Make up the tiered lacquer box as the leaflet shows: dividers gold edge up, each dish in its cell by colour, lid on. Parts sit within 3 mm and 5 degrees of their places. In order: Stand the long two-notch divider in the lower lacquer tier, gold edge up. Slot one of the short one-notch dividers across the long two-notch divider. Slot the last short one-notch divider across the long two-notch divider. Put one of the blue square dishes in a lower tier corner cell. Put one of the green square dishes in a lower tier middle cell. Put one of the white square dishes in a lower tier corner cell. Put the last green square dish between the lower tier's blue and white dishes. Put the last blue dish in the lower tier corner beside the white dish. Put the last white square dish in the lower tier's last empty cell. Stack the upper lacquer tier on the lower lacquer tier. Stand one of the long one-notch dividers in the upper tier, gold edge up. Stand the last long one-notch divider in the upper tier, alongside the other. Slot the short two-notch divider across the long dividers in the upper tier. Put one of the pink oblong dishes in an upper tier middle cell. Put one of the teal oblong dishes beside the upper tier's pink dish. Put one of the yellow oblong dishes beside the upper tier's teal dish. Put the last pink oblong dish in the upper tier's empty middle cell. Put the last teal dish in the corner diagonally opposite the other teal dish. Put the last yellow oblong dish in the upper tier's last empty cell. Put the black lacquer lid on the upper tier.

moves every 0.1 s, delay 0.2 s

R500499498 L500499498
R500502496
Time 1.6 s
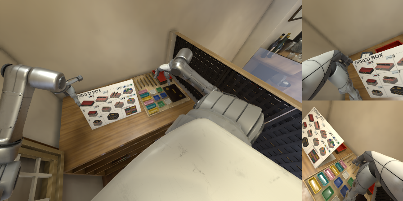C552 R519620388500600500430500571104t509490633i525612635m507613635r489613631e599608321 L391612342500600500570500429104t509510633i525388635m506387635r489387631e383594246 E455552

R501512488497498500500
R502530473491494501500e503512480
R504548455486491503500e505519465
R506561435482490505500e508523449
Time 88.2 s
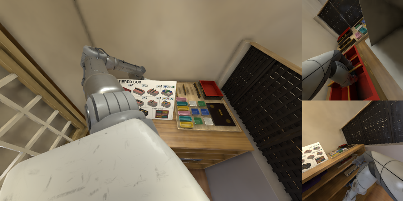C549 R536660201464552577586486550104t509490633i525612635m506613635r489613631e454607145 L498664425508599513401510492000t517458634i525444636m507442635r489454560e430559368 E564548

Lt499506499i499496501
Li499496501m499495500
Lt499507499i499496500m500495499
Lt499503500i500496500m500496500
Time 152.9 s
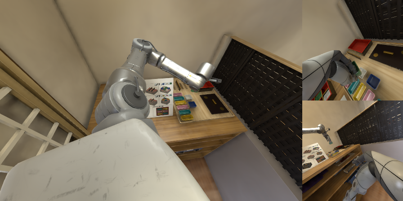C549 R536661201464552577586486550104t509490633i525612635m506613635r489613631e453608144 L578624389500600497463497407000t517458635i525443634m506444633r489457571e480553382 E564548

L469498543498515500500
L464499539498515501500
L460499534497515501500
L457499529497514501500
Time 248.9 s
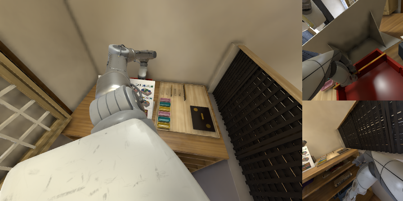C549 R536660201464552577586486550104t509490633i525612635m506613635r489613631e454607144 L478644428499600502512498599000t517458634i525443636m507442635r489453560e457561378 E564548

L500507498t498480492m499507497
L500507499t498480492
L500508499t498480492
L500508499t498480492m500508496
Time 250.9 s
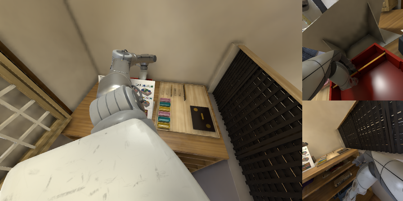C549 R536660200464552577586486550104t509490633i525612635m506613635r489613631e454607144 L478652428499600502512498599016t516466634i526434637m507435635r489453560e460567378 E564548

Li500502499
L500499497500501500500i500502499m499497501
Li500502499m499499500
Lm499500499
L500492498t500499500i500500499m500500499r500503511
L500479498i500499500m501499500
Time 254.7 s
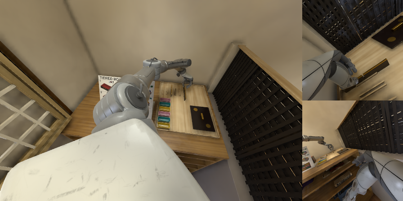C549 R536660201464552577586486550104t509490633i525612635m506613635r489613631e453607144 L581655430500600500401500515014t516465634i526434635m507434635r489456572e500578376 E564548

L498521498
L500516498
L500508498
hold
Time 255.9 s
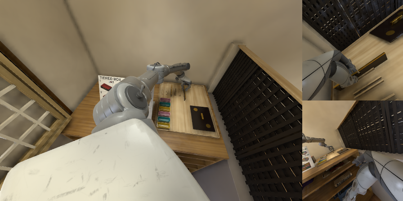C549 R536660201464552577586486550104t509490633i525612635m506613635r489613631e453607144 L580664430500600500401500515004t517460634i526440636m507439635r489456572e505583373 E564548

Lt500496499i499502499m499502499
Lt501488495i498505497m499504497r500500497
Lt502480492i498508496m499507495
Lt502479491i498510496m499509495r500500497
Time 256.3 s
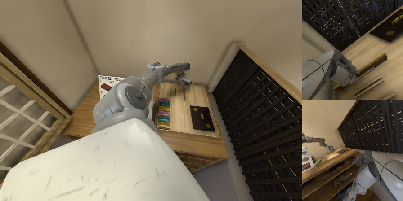C549 R536660201464552577586486550104t509490633i525612635m506613635r489613631e453607144 L580664430500600500401500515000t517458634i525442636m507442635r489456571e505583373 E564548

Lt502480492m499510495r500500497
Lt502481492r500500497
Lt501481492r500500497
Lt501481493r500500497
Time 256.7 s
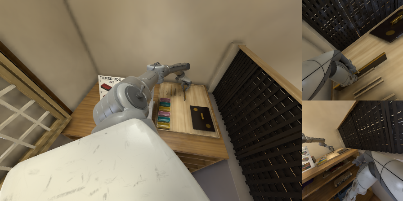C549 R536660201464552577586486550104t509490633i525612635m506613635r489613631e453607144 L580664430500600500401500515000t517457634i526442635m506442635r489456567e505583373 E564548

Lt501481493r500499497
L500497499t501481493r500499497
L500490499t501481492r500499497
L499481498t501481492r500499498
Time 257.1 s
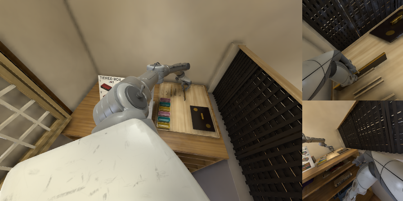C549 R536660201464552577586486550104t509490633i525612635m506613635r489613631e453607144 L580664430500600500401500516000t517457634i526442635m506442635r489455563e505583373 E564548

L499474499t501481492m500509496
L499471499t501481492i497511496r499498499
L500480498t501481492e493487505
L500492498t501481492
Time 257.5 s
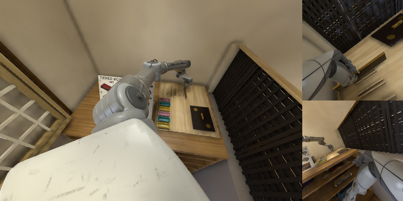C549 R536660201464552577586486550104t509490633i525612635m506613635r489613631e453607144 L580654430500600501401500516000t517457634i525442636m507442635r489454561e499578376 E564548

L500498498499500500500t500481492i498511495
Lt500481492
Lt500481492
Lt500481492
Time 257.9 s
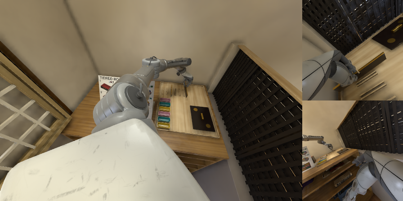C549 R536660201464552577586486550104t509490633i525612635m506613635r489613631e453607144 L580653430500600500401500515000t517457634i525442635m507442635r488453560e499576377 E564548

Lt500481493
L499498499t500481493
Lt500481492
L499498498t500481492
Lt500481492
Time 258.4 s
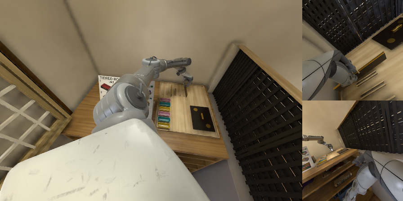C549 R536660201464552577586486550104t509490633i525612635m506613635r489613631e453607144 L580653430500600500401500515000t517457634i525442635m507442635r488453560e499576377 E564548

Lt500481492
Lt500481492
L499492499501498500500t500481492
L498481499501496500500t499481493
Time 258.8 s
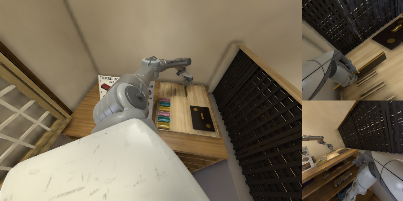C549 R536660201464552577586486550104t509490633i525612635m506613635r489613631e453607144 L580653430500600500401500515000t517457634i525442635m507442635r488453560e498576377 E564548

L495469499500493500500t499481493
L490461499500491499500t499481493
L481459501500489499500t499481492i498510496
L470462503500488499500t499481492
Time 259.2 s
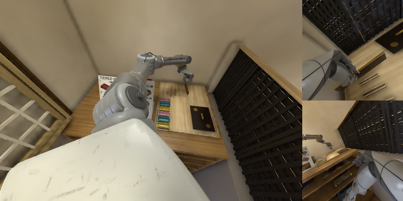C549 R536660201464552577586486550104t509490633i525612635m506613635r489613631e453607144 L578641430500600500400500505000t517457634i525442635m507442635r488453560e488569380 E564548

L461470504500487499500t499481492
L454480505500486499500t499481492e454466498
L451488506500486499500t499481492
L450494506500486499500t499481492
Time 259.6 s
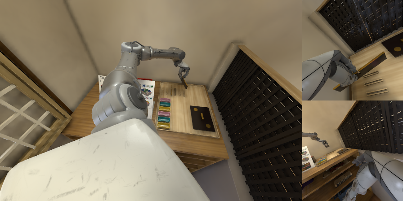C549 R536660201464552577586486550104t509490633i525612635m506613635r489613631e453607144 L562629433501600501401501485000t517457634i526442635m507442635r488453560e468554381 E564548

L452499505500487499500t499481493
L455500505500489500500t499481493
L461501504500491500500t499481493
L469504503500492500500t499481492
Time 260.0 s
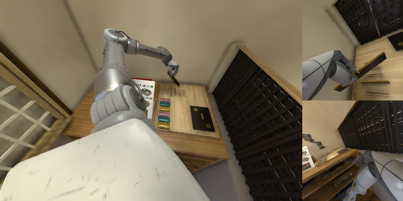C549 R536660201464552577586486550104t509490633i525612635m506613635r489613631e454607144 L541628436502600502406503466000t517457634i526442635m507442635r488453560e454543378 E564548

L480505502500495500500t499481492
L492502500t499481492
Lt498481492
L500499499500500501500t498481492
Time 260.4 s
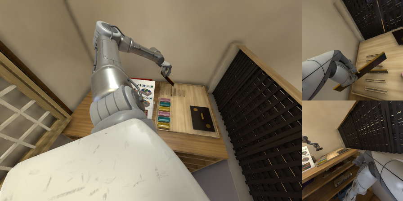C549 R536660201464552577586486550104t509490633i525612635m506613635r489613631e454607144 L532630437503600502409503459000t517457634i526442635m507442635r488453560e450538376 E564548

Lt498481492
Lt498481492
Lt498481493
Lt498481493
L501499498t498481493
Lt498481492
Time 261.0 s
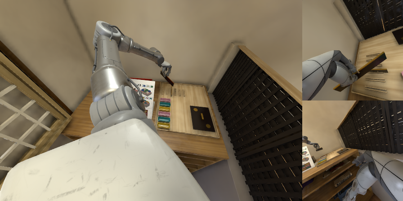C549 R536660201464552577586486550104t509490633i525612635m506613635r489613631e454607144 L532630437502600502409502459000t517457634i526442635m507442635r488453560e450538376 E564548

L501499499t498481492
Lt498481492
Lt498481492
L500499498t498481492
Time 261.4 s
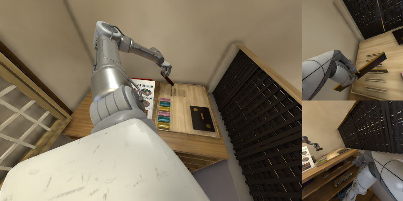C549 R536660201464552577586486550104t509490633i525612635m506613635r489613631e454607144 L532630437502600502409502459000t517457634i526442635m507442635r488453560e450539376 E564548

R500497499 Lt498481492
R500493499e499495500 Lt498481492e502498501
R500490499e499490501 L500500499t497481492e503496502
R500487499e500486501 Lt497481493e503495502
R500484499e500483501 Lt497481493e503495502
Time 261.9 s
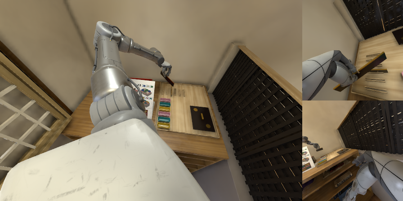C549 R536659201464552577586486550104t509490633i525612635m506613635r489613631e453606144 L532631437502600502409502459000t517457634i526442635m507442635r488453560e451539376 E564548

R500482499e500481501 Lt497481492e503494502
R500482498e500481501 Lt497481492e503494502
R500483498e500482500 Lt497481492e503494502
R500483499e499483500 L500498498t497481492e503495501
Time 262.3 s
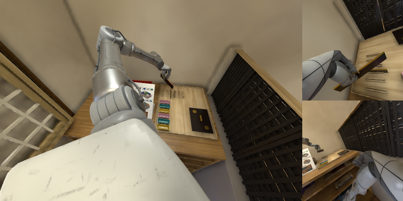C549 R536660201464552577586486550104t509490633i525612635m506613635r489613631e454606144 L532639437502600502409502459000t517457634i526442635m507442635r488453560e452544377 E564548

R500486499e499486501 Lt497481492e502495501
R499489499e499489501 Lt497481492e502496501
R499493499e499493501 Lt497481492
R500497499 Lt497481493
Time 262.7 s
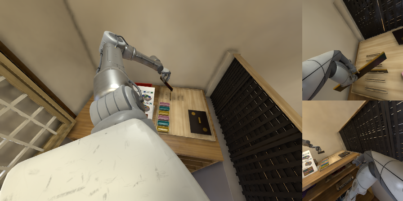C549 R536660201464552577586486550104t509490633i525612635m506613635r489613631e454607144 L532645437502600502409502459000t517457634i526442635m507442635r488453560e453548378 E564548

Lt497481493
Lt497481492
Lt497481492
Lt497481492
Lt496481492
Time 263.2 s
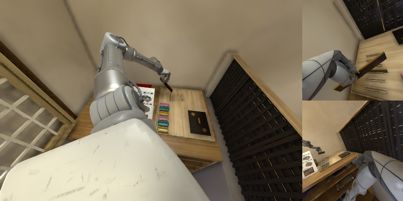C549 R536660201464552577586486550104t509490633i525612635m506613635r489613631e454607144 L532647437502600502409502459000t517457634i526442635m507442635r488453560e453549378 E564548

L499498499t496481492
L497498500t496481492 B501498500
L496498501t496481492m499508496 B502497499
L495498501500499500500t496481492 B502496499
L494499502t496481493 B503495499
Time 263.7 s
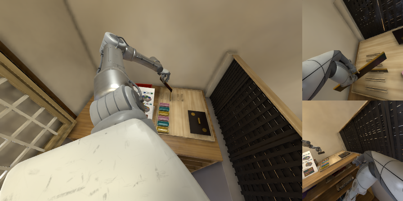C549 R536659200464552577586486550104t509490633i525612635m506613635r489613631e454607144 L532646438502600502409503459000t517457634i526442635m507442635r488453560e453549378 E564548

L492499503t496481493 B504494499
L491498504t496481493 B504493498
L489499504t496481492 B504491498
L488499504500499500500t496481492 B505490498
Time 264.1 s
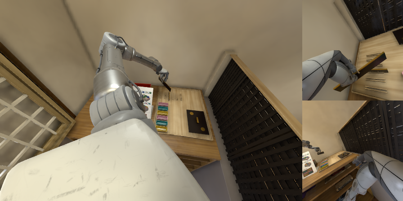C549 R536660200464552577586486550104t509490633i525612635m506613635r489613631e454607144 L528646440502600502409503458000t517457634i526442635m506442635r488453560e452549377 E564548

L487497505t496481492 B506490497
L486498506t496482492 B507490497
L486499508t496482492 B507489497
L484500508t495481493 B507488497
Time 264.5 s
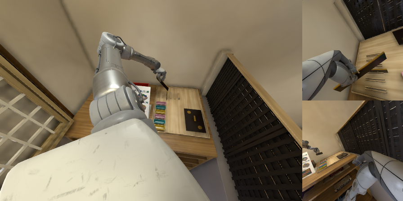C549 R536660201464552577586486550104t509490633i525612635m506613635r489613631e454607144 L522646443502600502410503458000t517457634i526442635m506442635r488453560e450549377 E564548

L483499508500499500500t495481493 B507487497
L483498507t495481493 B507486497
L483498507500499501500t495481492 B508486497
L481498508t495481492 B508486497
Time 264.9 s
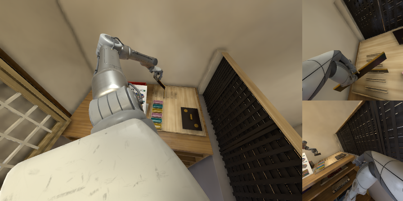C549 R536659200464552577586486550104t509490633i525612635m506613635r489613631e454607144 L515647447502600502410503457000t517457634i526442635m506442635r488453560e448550376 E564548

L481499510500499500500t495481492 B508486497
L481499509t495482492 B508485497
L480499509t495482492 B509485496
L481498508500499500500t495482493 B509486496
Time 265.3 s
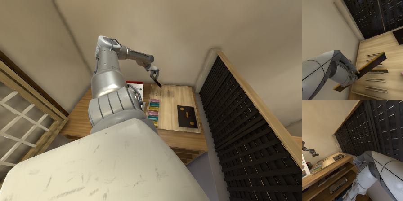C549 R536659200464552577586486550104t509490633i525612635m506613635r489613631e454607144 L507647451502600502410503456000t517457634i526442635m506442635r488453560e446552375 E564548

L482498508t495481493 B508486497
L481499509t495482493 B508486497
L481499508500499500500t495481492 B508486497
L482499507t494481492 B508486497
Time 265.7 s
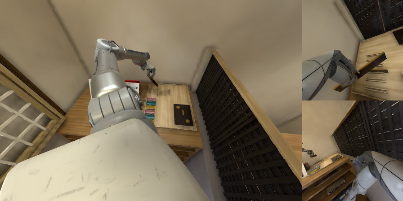C549 R536660201464552577586486550104t509490633i525612635m506613635r489613631e454607144 L498646456502600502411503455000t517457634i526442635m506442635r488453560e445555375 E564548

L484499507t494481492 B507487497
L485498507t494482493 B507488497
L484499507500499501500t494482493 B507488497
L485499506t494482493e504505501 B506489497
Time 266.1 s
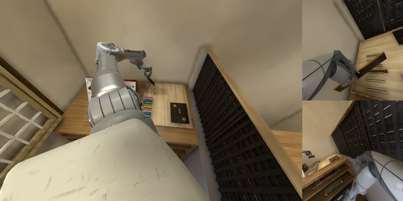C549 R536660201464552577586486550104t509490633i525612635m506613635r489613631e454607144 L491646460502600502411503454000t517457634i526442635m506442635r488453560e445558375 E564548

L487498505t494482492e505503501 B506490497
L487498505501499500500t494482492 B505490498
L488499504t494482492 B505491498
L490498503t494482493 B504493498
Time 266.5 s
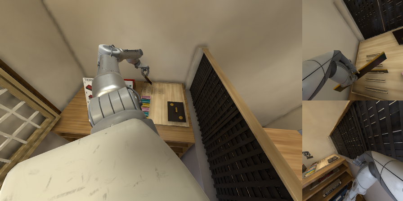C549 R536660201464552577586486550104t509490633i525612635m506613635r489613631e453607144 L485647462502600502411502454000t517457634i526442635m506442635r488453560e445560375 E564548

L492499503t494482493 B504494499
L493500502t493482493 B503494499
L495499501t493481493 B503495499
L496498500t493481493
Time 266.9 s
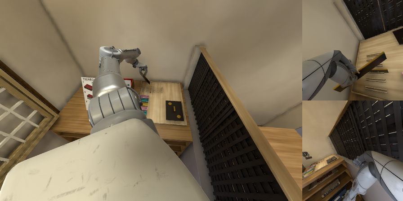C549 R536659200464552577586486550104t509490633i525612635m506613635r489613631e454607144 L481647464502600502412503453000t517457634i525442635m506443635r488453560e447562375 E564548

L498498500t493481492 B501498499
L498499500t493481492
Lt493482492
L500498498t493482493
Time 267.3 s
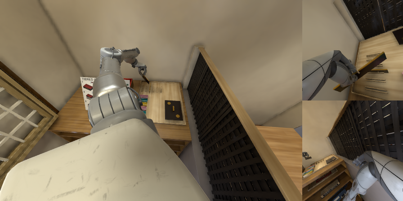C549 R536660200464552577586486550104t509490633i525612635m506613635r489613631e454607144 L479647465502600502412502453000t517457634i525442635m506443635r488453560e447563375 E564548

Lt493482493
Lt493482493
Lt493481492
Lt493481492
Lt493481492
Lt493482493
Lt493482493
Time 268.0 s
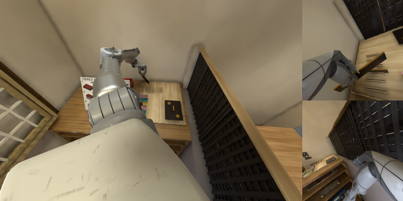C549 R536660200464552577586486550104t509490633i525612635m506613635r489613631e454607144 L479647465501600502412502453000t517457634i525442635m506443635r488453560e447563375 E564548

Lt493482493
L491498498500497500500t493482493
L479498498500492500500t493482493
L469498498500488500500t493482493
L463499498500485500500t493482493
L460499498500484500500t493482493
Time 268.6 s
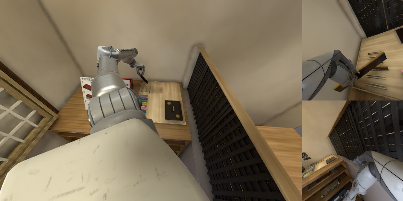C549 R536660200464552577586486550104t509490633i525612635m506613635r489613631e454607144 L471646465501600502417502444000t517457634i525442635m506443635r488453560e442560373 E564548

L461498498500483500500t493482493e479494491
L463498498500483500500t493482493e479495490
L463499498500483500500t493482493e483493491
L464499498500483500500t493482493
